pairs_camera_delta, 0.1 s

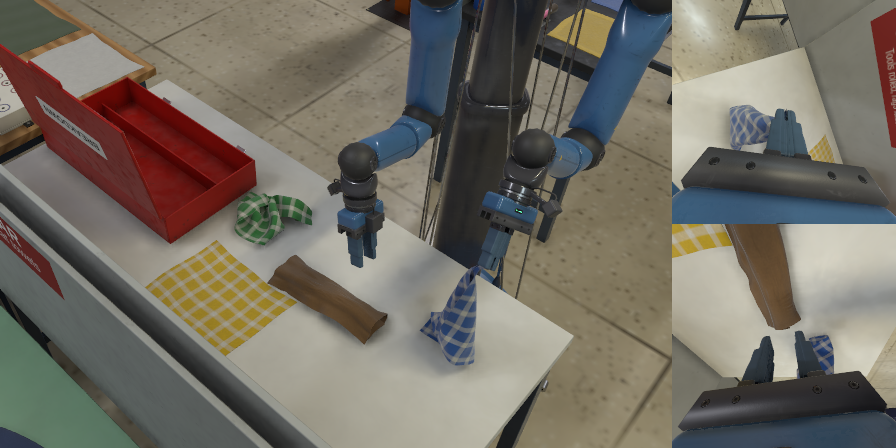R 58 69 1511, 7 87 49, 67 -40 62, 32. L 283 71 1316, -35 93 9, -84 -27 -47, 2. Base. Camera 1305, 3 -69 -72

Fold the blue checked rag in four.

R: position x=+8 y=+4 z=-2 rotation rx=+0.4 ry=+0.5 rz=+0.9 | L: position x=+18 y=+16 z=+10 rotation rx=+2.5 ry=+0.3 rz=+0.5 grip=-2 | base forward=+0 left=+0 turn_left=+0.0
